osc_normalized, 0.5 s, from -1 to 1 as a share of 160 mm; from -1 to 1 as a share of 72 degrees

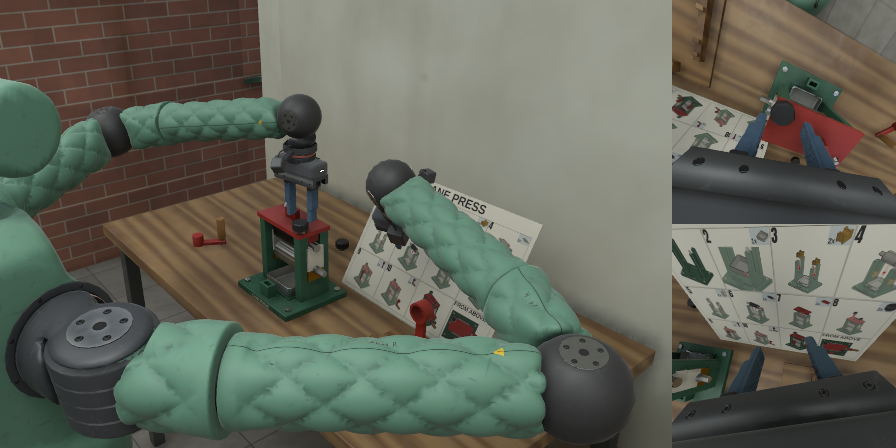R 736 -292 204, 57 6 -82, 9 -100 -1, 58. L 692 -41 227, 0 0 -100, 7 100 0, 48. Base. Camera -270 -845 784, 73 54 -42, 60 -80 0

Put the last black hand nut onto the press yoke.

[0.000, 0.000, 0.000, 0.000, 0.000, 0.000, -0.06, 0.337, 0.107, 0.074, -0.001, -0.002, 0.247, -0.02, 0.000, 0.000, 0.000]
